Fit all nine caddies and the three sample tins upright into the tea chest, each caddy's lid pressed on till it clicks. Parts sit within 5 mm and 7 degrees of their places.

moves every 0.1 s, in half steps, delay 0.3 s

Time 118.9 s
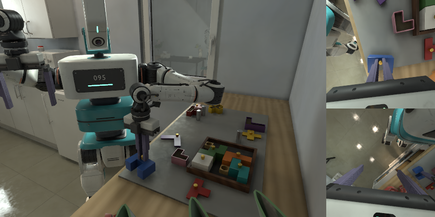C523 R386560405501600501598499518128e315518415 L479615406500600500585500447013e547559435

L612478515501540498500e552482600
L619492515501542498500e542488603
L619498515500542497500e532494603
L619500515500542497500
L619500515498542499500
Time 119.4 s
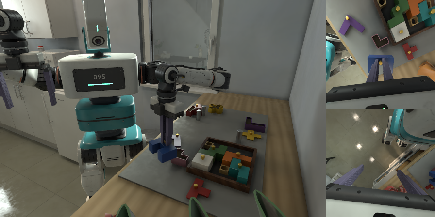C523 R386560405501600501598499518128e315518415 L504601409499600500565501424013e559552454

L619500515498542499500
L619498515500544497500
L619500515500544497500
L619500515500542497500
L619500515500542497500
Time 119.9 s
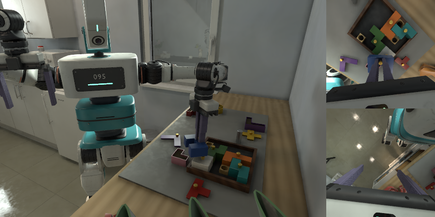C523 R386560406501600501598499518128e315518415 L537601414499600500530500404013e565550481

L617500514501544498500
L613500513498542499500
L604500512498538499500
L586500510500530497500
L564504506500522497500
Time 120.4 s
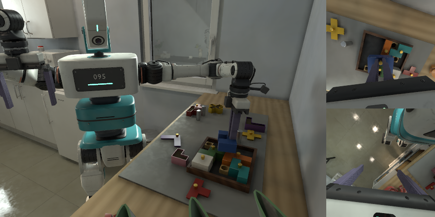C523 R386560405501600501598499518128e315518415 L570602419499600501489500401013e565548492

L536514502500514497500
L517524501501508498500
L507522500
L501516498
L500508500
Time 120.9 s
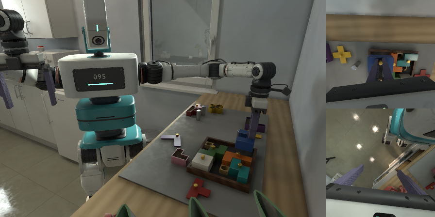C523 R386560405501600501598499518128e315518415 L588604421500600500468500405013e565548491

hold
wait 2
L498502499
L498506499
L500508500500502500500
L500510500
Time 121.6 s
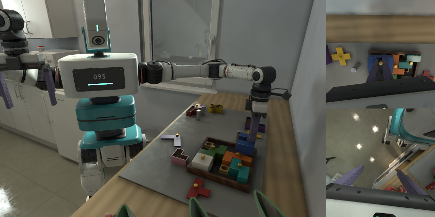C523 R386560405500600501598499518128e315518415 L589607421500600501467501406013e565548491

L500510500
L500510500
L500510500
L500510500
L500508500
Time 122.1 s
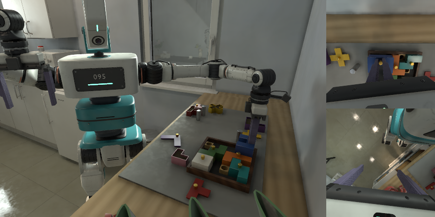C523 R386560405500600501598499518128e315518415 L589609421500600501466501406013e565549492

L500508500
L500510500
L500510500
L500510500
L500510500
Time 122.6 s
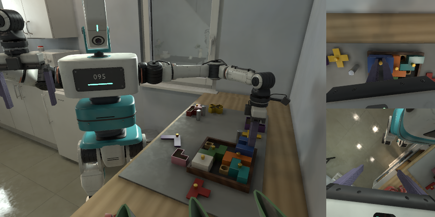C523 R386560405500600501598499518128e315518415 L589612421500600501466501406013e565549492

L500510500
L500510500
L500508500
L500508500
L500510500
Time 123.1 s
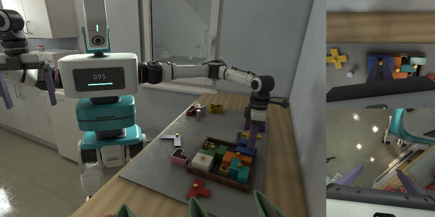C523 R386560405501600501598499518128e315518415 L589615421500600501466501406013e565549492

L500510500
L500508500500500500511
hold
hold
hold
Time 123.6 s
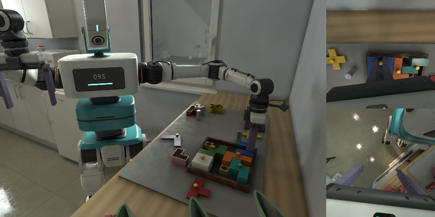C523 R386560405500600501598499518128e315518415 L589618421500600501466501406013e565549492

hold
hold
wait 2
L500488503
L500474507500498500523
L500458523
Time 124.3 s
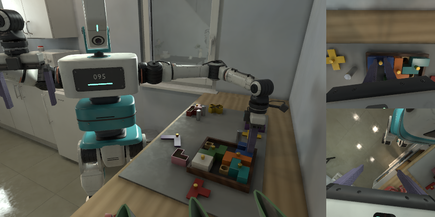C523 R386560405500600501598499518128e315518415 L589618421500600501466501406024e565549492

L501450541500496500500
L506462565500494500500e491488558
L506482585500492500500e484490573
L506494595499490502500
L507498596499490502500
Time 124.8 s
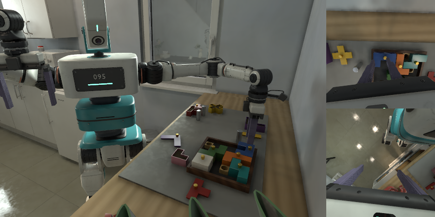C523 R386560405500600501598499518128e315518415 L589610426500600500468500405043e564547497

L507500583502492501500
L504502561502494501500
L502506537
L500508520
L500510507
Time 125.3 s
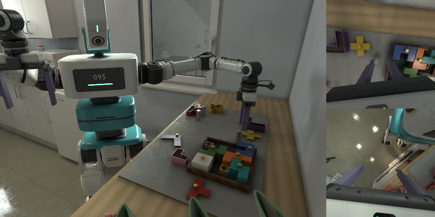C523 R386560406501600501598499518128e315518415 L591608452500600500477500403047e557543518

L502508501
L501504498500498500500
hold
hold
hold
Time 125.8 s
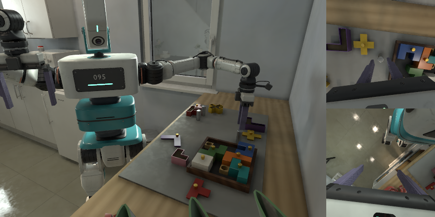C523 R386560405500600501598499518128e315518415 L591610456500600500478500403047e555542522

L500508500
L500518500
L500532500
L500540500
L500534500
L501522498
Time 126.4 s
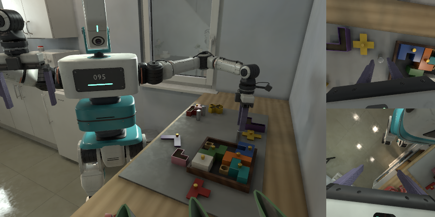C523 R386560405501600501598499518128e315518415 L591612456500600500478500402047e555542521

L500510500
L500504500
hold
L500500500500500500460
L500500500500500500460
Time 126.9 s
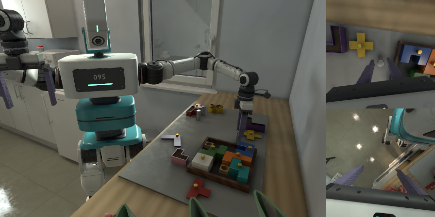C523 R386560405501600501598499518128e315518415 L591619456499600500478500402047e555542521

L500500500500500500460
hold
L500500500500500500465
hold
hold
hold
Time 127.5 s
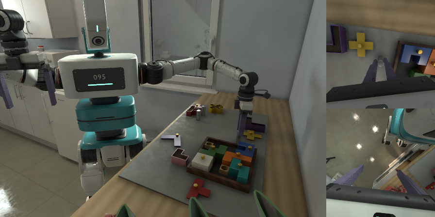C523 R386560405501600501598499518128e315518415 L591619456500600500478500402024e555542521

L498486499e501506498
L498470493e502506497
L496448479500498500500e508506486
L491432463
L483430439500496500500
L478442420500492500500
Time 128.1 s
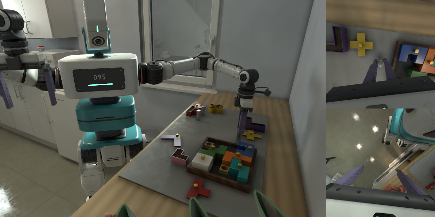C523 R386560405500600501598499518128e315518415 L590615454500600500479500402024e555543521

L474464405502490501500
L471484393500490500500
L471496387500492500500
L471500390500492500500
L472500395498490499500
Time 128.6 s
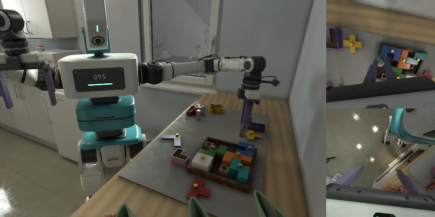C523 R386560405500600501598499518128e315518415 L585600434499600500485500401024e561545507

L474500405498492499500
L480502424498494499500
L484506445498496499500
L491516468498498499500e498500473
L497524485e499500492
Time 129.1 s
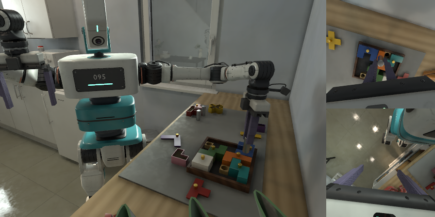C523 R386560405500600501598499518128e315518415 L578600405499600500493500400024e565551479

L499522492e500502500
L500516497500500500500
hold
L499502502
hold
